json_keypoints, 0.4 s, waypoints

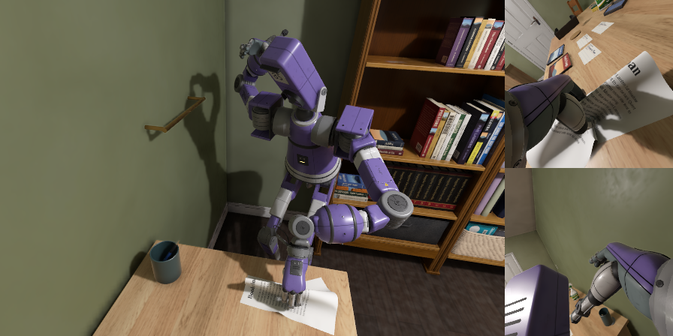R 172 -176 619, 74 58 -34, 67 -65 37, 96, tips 15 -12 123, 21 106 124, 4 106 125, -13 107 122. L 588 180 13, 0 0 -100, -94 -34 0, 9, tips 16 -33 122, 21 -55 123, 4 -60 124, -13 -56 122. Camera 1082 309 752, -76 -41 -51, -50 87 4
{"right": {"points": [83.1, -245.1, 659.0, 133.4, -138.3, 597.2, 211.0, -213.2, 640.0], "thumb": [14.9, -12.1, 123.1], "index": [21.1, 105.7, 124.2], "middle": [3.9, 106.3, 125.3], "ring": [-12.5, 106.7, 121.6]}, "left": {"points": [587.8, 179.7, 133.1, 574.1, 175.1, 13.1, 601.4, 185.1, 13.1], "thumb": [15.6, -33.3, 122.2], "index": [20.8, -54.7, 123.4], "middle": [4.2, -60.2, 124.0], "ring": [-12.6, -56.2, 122.1]}}

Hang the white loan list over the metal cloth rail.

{"right": {"points": [83.2, -245.1, 658.9, 133.6, -138.3, 597.2, 211.2, -213.2, 639.9], "thumb": [14.9, -12.0, 123.1], "ring": [-12.6, 106.7, 121.6]}, "left": {"points": [587.9, 179.6, 137.2, 573.5, 174.8, 17.2, 602.0, 185.3, 17.2], "thumb": [15.7, -31.4, 123.3], "index": [20.8, -55.2, 123.9], "middle": [4.2, -59.2, 124.5], "ring": [-12.6, -53.3, 121.7]}}
